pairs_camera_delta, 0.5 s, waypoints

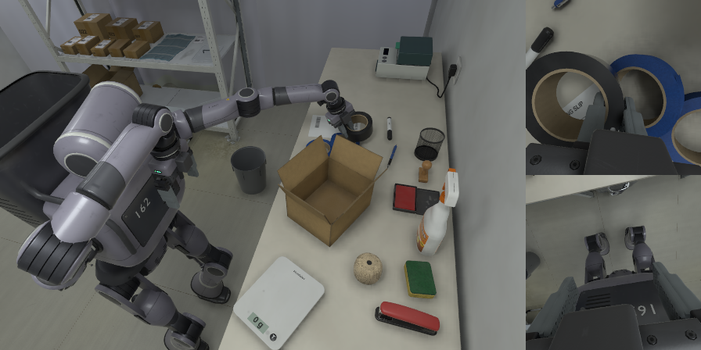R -197 30 800, 11 67 73, -31 72 -62, 94. L 333 -170 1268, 48 59 65, -79 61 3, 22. Camera 915, -11 -67 -73

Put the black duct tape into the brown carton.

R: position x=+0 y=+0 z=+0 | L: position x=-1 y=-12 z=-13 rotation rx=+0.1 ry=+0.1 rz=+0.0 grip=-8
